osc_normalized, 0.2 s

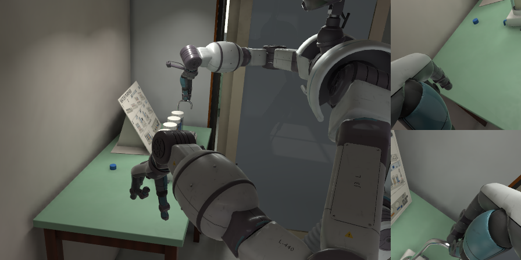R 623 -544 248, 1 -5 -100, 13 -99 6, 0, tips 20 52 153, 29 65 155, 5 64 154. L 560 251 134, 0 0 -100, -85 53 0, 78, tips 23 8 153, 21 -127 153, 9 -54 93. Base. Camera 315 1028 663, 15 -93 -34, -98 -18 6

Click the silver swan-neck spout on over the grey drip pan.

[0.000, 0.000, 0.000, 0.000, 0.000, 0.000, 1.00, 0.000, 0.000, 0.000, 0.000, 0.000, 0.000, 0.000, 0.000, 0.000, 0.000, 0.000, 0.000, 0.000, 0.000, 0.000, -0.42, -0.009, 0.009, -0.001, -0.001, -0.016, -0.004, 0.000, 0.000, 0.000, 0.000, 0.000, 0.000]
